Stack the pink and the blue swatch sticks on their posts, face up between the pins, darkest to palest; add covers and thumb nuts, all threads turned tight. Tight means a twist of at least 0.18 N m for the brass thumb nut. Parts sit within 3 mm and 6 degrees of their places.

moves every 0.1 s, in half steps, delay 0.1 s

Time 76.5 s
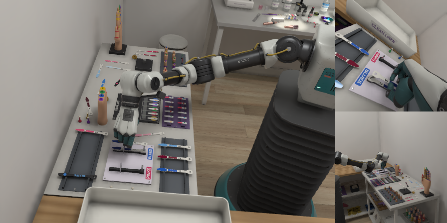C539 R488703451500600500493500400000t517535606i519555608m506544567r490541560l479540555e552664522

hold
R503496501
hold
R503502503
R503506503
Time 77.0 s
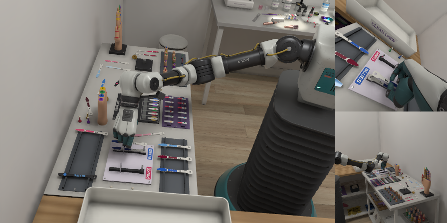C539 R488703451500600500493500400000t517535606i519555608m506544567r490541560l479540555e552664522

R503508503
R504506500
R504506500
R503506501
R503502503
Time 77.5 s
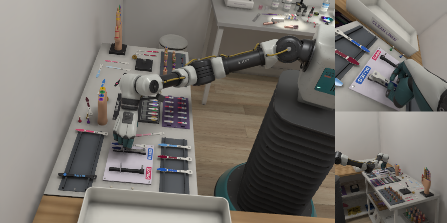C539 R488706451500600500493500400000t517535606i519555608m506544567r490541560l479540555e552665522

hold
hold
hold
R503504501
R503512501
R504516500
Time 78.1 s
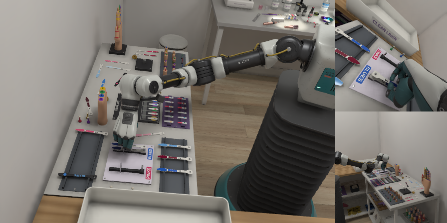C539 R488707451500600500493500400000t517535606i519555608m506544567r490541560l479540555e552665522

R503512503i500498499
R503508503t500501500i500499500
R503504503t500499500i500501500
Rt500496500i500503500
Ri499504499
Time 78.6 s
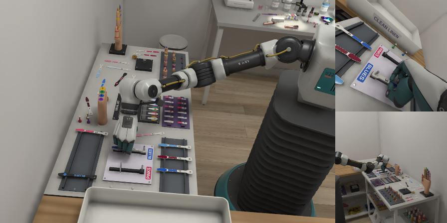C539 R488711451500600500493500400000t517535607i519555608m506544567r490541560l479540555e553667521

Rt500499500i499505500m500500502r500500502l500500502
Rm500499504r500499504l500499503
Rr500499504
R504484500m500499503l500499502
R504466500m500500502r500500502l500500502
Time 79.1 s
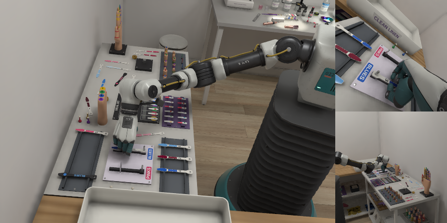C539 R488711451500600500493500400004t517533606i518561608m506543571r490540564l478539557e553667521

R521450493500498500500m500500502
R550448479m500501502
R581458465500496500500
R600478459
R611492454499496498500
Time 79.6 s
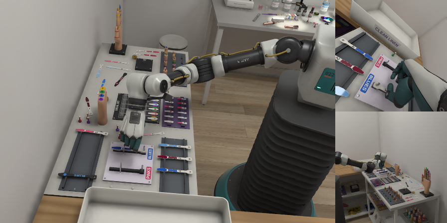C539 R496702447499600500495500400004t517533606i518561608m506543574r490540566l478539559e552665527

R614498451501496497500
R607496451499496498500
R604496453500496500500
R581504465
R546520481
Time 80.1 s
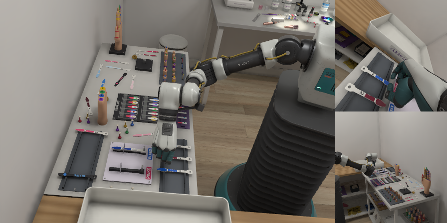C539 R523701435500600500498500400004t517533606i518561608m506544574r490540566l478539559e556673528

R517524494
R504514500
hold
hold
hold
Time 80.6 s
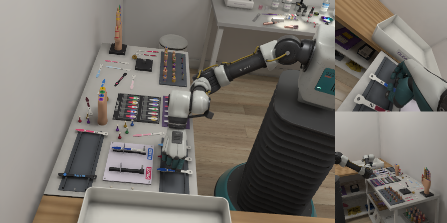C539 R529705432500600500498500400004t517533606i518561608m506544574r490540566l478539559e560678526

R503510501
R503524501500498500500
R503532501
R501528502
R503520501
R503512501
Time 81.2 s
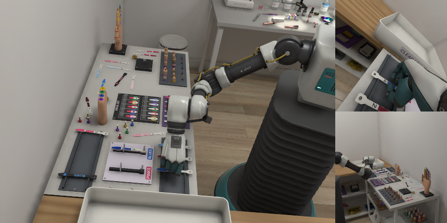C539 R529711432500600501499501400004t517533606i518561608m506544574r490540566l478539559e562681526

hold
hold
hold
Rt501505500i501494500
hold
Rt500504500i501494500
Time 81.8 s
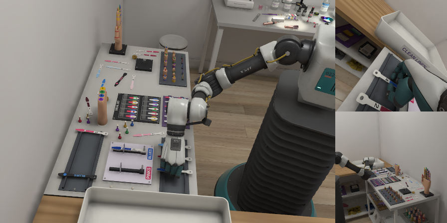C539 R529713432500600501499501400004t517533606i518561608m506544574r490540566l478539559e563682526

Ri501494499
Rt500499499i500497498
Rt500500498m500500497r500501498l501500498
Rt500503498i500496498r500500497
Ri500497499m500500497l501500497
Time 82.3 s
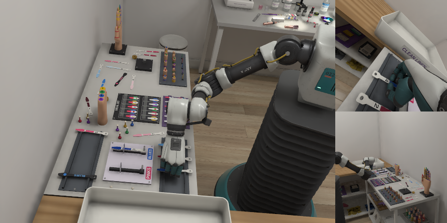C539 R529713432500600501499501400000t518535607i519555608m506544573r490540565l479539559e563682526

Rm500500497r500500497
Rt501504498m500500497l500500498
Rm500500497l500501498
R503494501r499501498
R503478501
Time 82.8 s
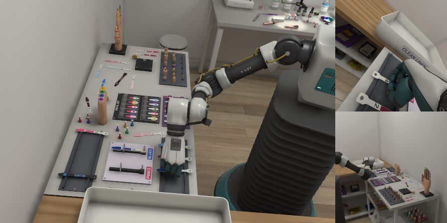C539 R529713432500600501499501400000t517535607i519555608m506544568r491540561l479540555e563682526

R497458503
R475440513498502501500
R450438525
R421454538500504500500
R402478546500504500500
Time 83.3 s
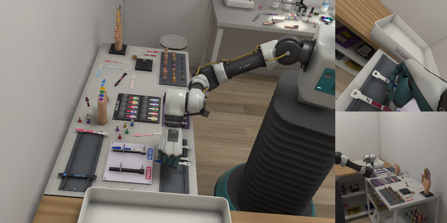C539 R526705433500600500498500400000t518535607i519555608m506544567r490541560l479540554e557674528

R393492551500504500500
R395496550500504500500
R401496547500504500500
R412498542
R437504531500502500500
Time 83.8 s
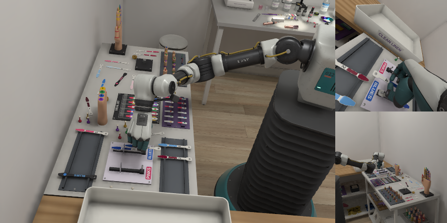C539 R498701446501600500495500400000t518535607i519555608m506544567r490541560l479540554e552665527

R464510518
R487506510
hold
R503496503
hold
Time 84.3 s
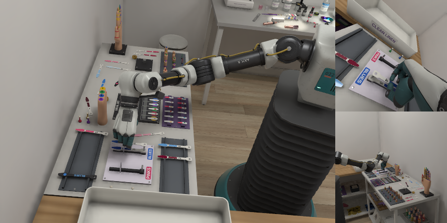C539 R488703451501600500494500400000t518535607i519555608m506544567r490541560l479540554e552664521

hold
R503502501501498502500
R503508501499496503500
R503510501
R503506503
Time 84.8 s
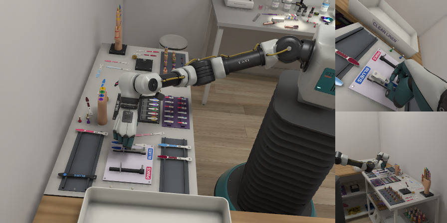C539 R488705451500600500496500400000t518535607i519555608m506544567r490541560l479540554e552665520

R503504503
R503504503
hold
hold
hold
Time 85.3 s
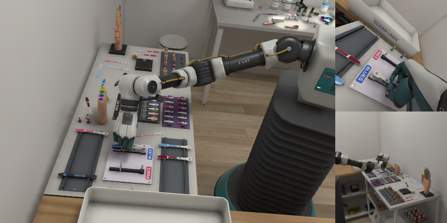C539 R488707451500600500496500400000t518535607i519555608m506544567r490541560l479540554e552665521

hold
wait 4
R503490503501502506500
R503486503501502513500
R506484504502500514500
R507490501501500513500
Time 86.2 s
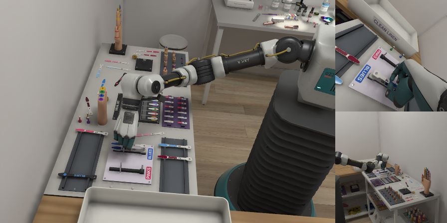C539 R488705451494600501495500400000t518535607i519555608m506544567r490541560l479540554e552665523

hold
R503502501
R503504501
R503506503
R503502503
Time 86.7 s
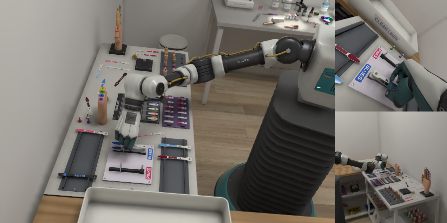C539 R488706451490600501495500400000t518535607i519555608m506544567r490541560l479540554e552665526

hold
R504496500
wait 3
R503502501
R503508501
R503512501
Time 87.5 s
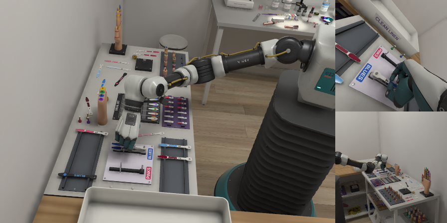C539 R488707451490600501495501400000t518535607i519555608m506544567r490541560l479540554e552666526

R502512504t501503498i501498499
R502508504t500501500i500499500
R503502503t500499500i500501500
Rt500496501i499503500
Rt500495500i499505499
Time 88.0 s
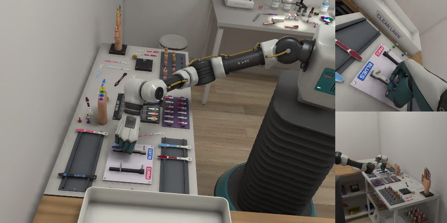C539 R488710451490600501495500400000t518535607i519555609m506544567r490541560l479540554e553667526

R503496501t500499500i499506500m500500502r500500502l500500502
Ri500504500r500500503l500498503
Rm500500502r500500503l500499504
Rm500500502r500500502
R503492503m500500505r500500502
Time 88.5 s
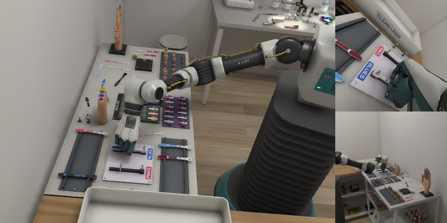C539 R488710451490600501495500400005t518533607i518561608m506544569r490541563l478539557e553667525

R501482506499500498500r500500502l501500501
R497468512499504494500
R493448519499516492500r500500501
R491434524498530490500r500499501
R490430526498532490500
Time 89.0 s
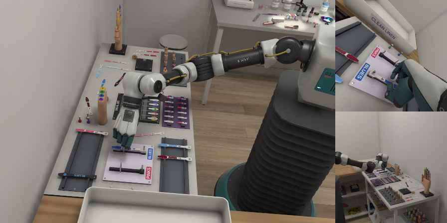C539 R487705453494600501490500400005t518533607i518561608m506544574r490541565l479539559e552664527

R491434524499528492500
R498458514498516496500
R501482506499506498500
hold
hold
